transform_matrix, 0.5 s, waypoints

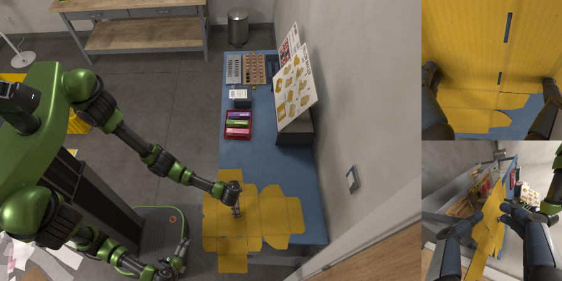R 384 -162 875, 29 88 -37, 12 35 93, 28, tips 0 -23 145, 12 22 147, -12 22 147. L 615 86 805, 13 -1 -99, 0 100 -1, 126, tips 0 94 133, 12 -92 134, -12 -92 135. Base. Camera 620 -424 2155, -10 54 -83, 100 4 -9
right matrix: -0.949 0.116 0.293 0.384 0.315 0.351 0.882 -0.162 0.000 0.929 -0.370 0.875; gripper: 0.028; thumb: 0.000 -0.023 0.145; index: 0.012 0.022 0.147; middle: -0.012 0.022 0.147
left matrix: -0.992 0.000 0.126 0.615 -0.001 1.000 -0.005 0.086 -0.126 -0.005 -0.992 0.805; gripper: 0.126; thumb: 0.000 0.094 0.133; index: 0.012 -0.092 0.134; middle: -0.012 -0.092 0.135
base: 0.000 0.000 0.000

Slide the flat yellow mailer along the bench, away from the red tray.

right matrix: -0.949 0.117 0.293 0.384 0.315 0.351 0.882 -0.163 0.000 0.929 -0.370 0.875; index: 0.012 0.022 0.146; middle: -0.012 0.022 0.146
left matrix: -0.992 0.029 0.119 0.588 0.030 0.999 0.011 0.044 -0.119 0.014 -0.993 0.800; thumb: 0.000 0.091 0.135; index: 0.012 -0.090 0.136
